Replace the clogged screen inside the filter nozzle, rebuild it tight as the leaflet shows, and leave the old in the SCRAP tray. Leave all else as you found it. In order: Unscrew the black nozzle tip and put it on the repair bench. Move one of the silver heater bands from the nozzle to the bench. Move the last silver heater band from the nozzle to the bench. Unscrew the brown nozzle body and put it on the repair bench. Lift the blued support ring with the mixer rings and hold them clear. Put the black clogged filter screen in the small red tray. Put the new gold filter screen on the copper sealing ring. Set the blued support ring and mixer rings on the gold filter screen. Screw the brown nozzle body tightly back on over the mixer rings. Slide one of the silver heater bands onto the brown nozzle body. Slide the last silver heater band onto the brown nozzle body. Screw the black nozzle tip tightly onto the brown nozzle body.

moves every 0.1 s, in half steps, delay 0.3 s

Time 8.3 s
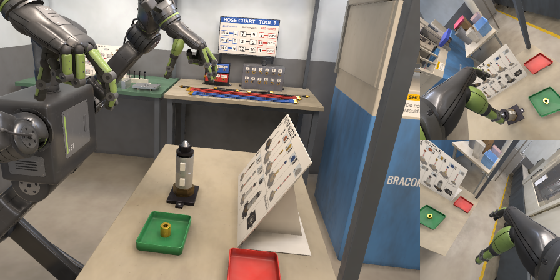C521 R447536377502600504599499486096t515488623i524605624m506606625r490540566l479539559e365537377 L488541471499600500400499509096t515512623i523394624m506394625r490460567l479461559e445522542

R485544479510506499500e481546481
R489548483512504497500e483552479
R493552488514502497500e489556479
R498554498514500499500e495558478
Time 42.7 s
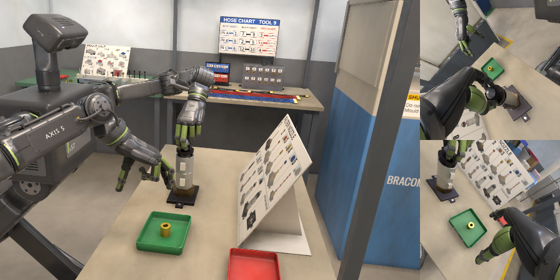C521 R465601430500600500596500528096t515488623i524605624m506606625r490540566l479539559e397572363 L486599497500600501507499600028t513476624i524433625m505433625r490460561l479460555e460565588

L496500502500412500500r500499498l500499498e473426483
L496500502500410500500
L496500502500406500500t508461484r500499498
L496502502502402500500e494434426
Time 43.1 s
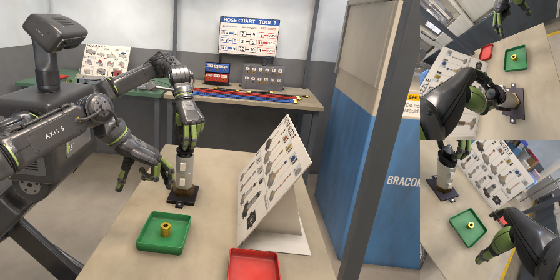C521 R465601429500600500596500528096t515488623i524605624m506606625r490540566l479539559e397572364 L486599497500600500443500582028t513476624i524433625m505432625r490459558l479460553e452546590

L496502502502394500500
L496502502502386500500i497521493r499498499l500499500
L498502504502382500500e500456378
L498500504502382500500
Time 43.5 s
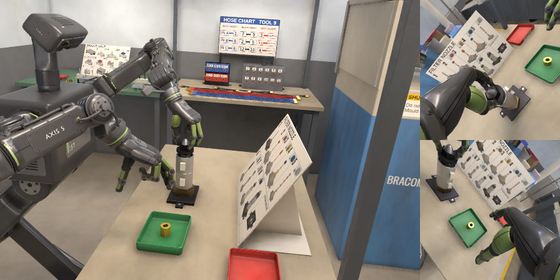C521 R465601430500600500596500528096t515488623i524605624m506606625r490540566l479539559e397572364 L485598496500600499404500527028t514475624i524433625m505432625r490458556l478459551e450533576

L498500504502380500500
L498500502502386500500e505502398
L498496502502424502500
L498492502
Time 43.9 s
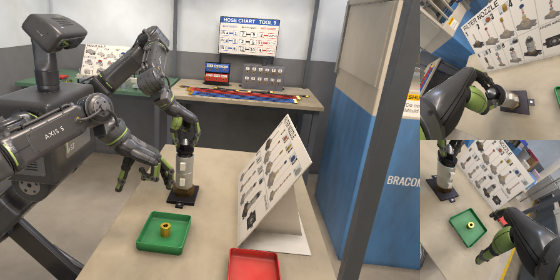C521 R465601429500600500596500528096t515488623i524605624m506606625r490540566l479539559e397572364 L485598496500600499417500444028t515475624i525433625m505433625r490457556l478458551e451527552

L498486504e491492490
L498480504e484484493
L498482504
Lt504462484i496522492
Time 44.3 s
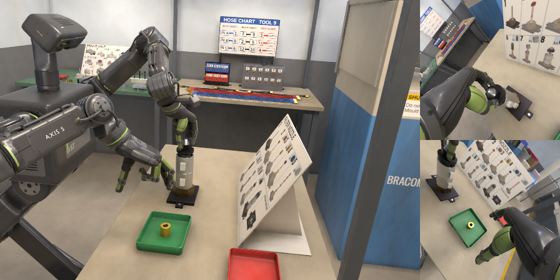C521 R466602429500600500596500528096t515488623i524605624m506606625r490540566l479539559e397571364 L485598496499600500449499414028t516475624i525432625m505433625r490457556l478458551e450527544

L498492502
hold
R498498504t500504501i500494501m500495500
R503496520t500512501i500486501m500488500 L500480506500506498500
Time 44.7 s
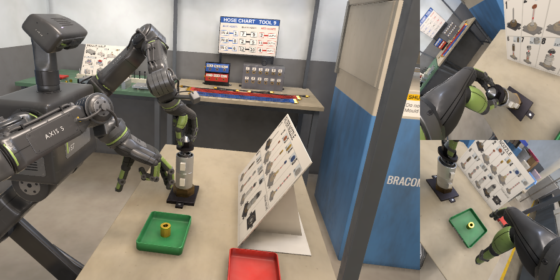C521 R465601429500600500596500528096t515488623i524605624m506606625r490540566l479539559e397572364 L485596497500600500449500414028t516476624i525432625m505433625r490457556l478458551e449525544

R508492538500498500500t500511501i500491501m500488500 L505464514500516498500
R517488565500496500500t500506500i500496500m500495500 L514462529500538500500
R527484589500494500500t500502500e588460537 L522472545500560500500
R529482603500494500500t500508501i500495500m500496500r500500499 L529482557500576500500
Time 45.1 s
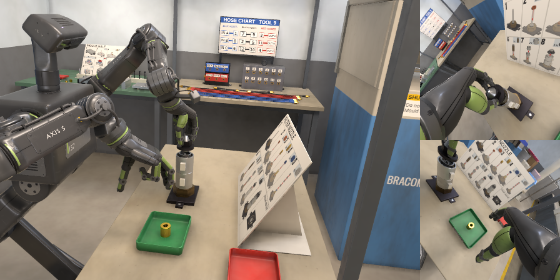C521 R466601432500600500596500529086t515496624i524595626m506598625r490540566l479539559e401570365 L486593497500600500446500416028t516475624i525432625m505433625r490457556l478458551e448524546

R530482607500494500500t500503500i500497500m500496500r500501500 L531490560500584500500t503462484i495523492e490520625
R530484607500494500500t500510501i500497501m500496500r500501499l500500499 L531498558500586500500e487536629
R529482605500494498500t500498500i500501500m500499500r500501500l500500501 L529500557500586500500e485552629
R529482603500494498500 L529512557500586500500e484570623
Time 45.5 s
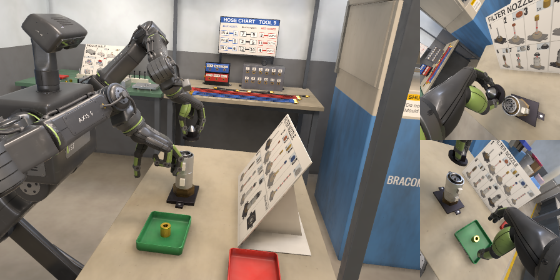C521 R472598450500600500595500533075t515503625i524592626m506593625r490540566l479539559e422561375 L491589507500600500414500449028t516475624i525432625m505433625r490457556l478458551e446525569

R529482603500494498500m500501500l500500501 L531528556500586498500e484582613
R529484603502494500500t500498499r500499500 L531556554498580498500e489590593
R529488601502494500500 L526578547498570500500t502462484e494588570
R524510583500494498500 L518596533500552500500e500576546
